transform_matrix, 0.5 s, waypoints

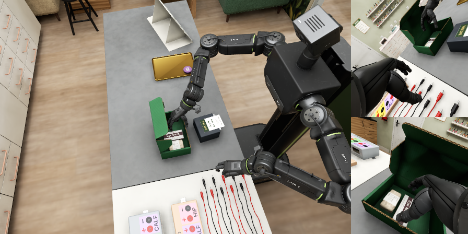R 599 16 128, 1 36 -93, 100 3 2, 68, tips 12 -1 104, 20 79 105, 5 80 105, -8 34 56, -18 33 50. L 441 292 171, 8 -3 -100, -93 34 -9, 60, tips 12 -3 104, 20 -76 105, 5 -75 105, -8 -34 56, -18 -33 50. Base. Camera 679 547 1156, -6 -50 -86, -98 20 -4
right matrix: -0.036 0.999 0.006 0.599 0.932 0.031 0.362 0.016 0.362 0.019 -0.932 0.128; gripper: 0.068; thumb: 0.012 -0.001 0.104; index: 0.020 0.079 0.105; middle: 0.005 0.080 0.105; ring: -0.008 0.034 0.056; little: -0.018 0.033 0.050
left matrix: -0.345 -0.935 0.084 0.441 -0.939 0.343 -0.030 0.292 -0.001 -0.090 -0.996 0.171; gripper: 0.060; thumb: 0.012 -0.003 0.104; index: 0.020 -0.076 0.105; middle: 0.005 -0.075 0.105; ring: -0.008 -0.034 0.056; little: -0.018 -0.033 0.050
base: 0.000 0.000 0.000

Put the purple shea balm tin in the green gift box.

right matrix: -0.204 0.979 0.020 0.529 0.978 0.203 0.051 -0.178 0.046 0.030 -0.998 0.109; gripper: 0.065; thumb: 0.012 0.000 0.104; index: 0.020 0.078 0.105; middle: 0.005 0.078 0.105; ring: -0.008 0.034 0.055; little: -0.017 0.033 0.050
left matrix: -0.344 -0.935 0.084 0.441 -0.939 0.343 -0.029 0.292 -0.002 -0.089 -0.996 0.171; little: -0.018 -0.033 0.049
